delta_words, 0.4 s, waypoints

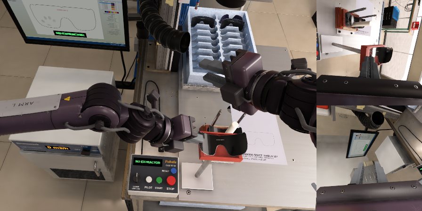R 131 375 326, -52 49 70, 42 86 -29, 26. L 139 557 249, 77 62 13, 63 -78 -2, 1. Camera 909, 5 85 53, 100 -6 0

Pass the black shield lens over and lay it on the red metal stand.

R right 0 L left 1 down 3 tipright 1 open 39
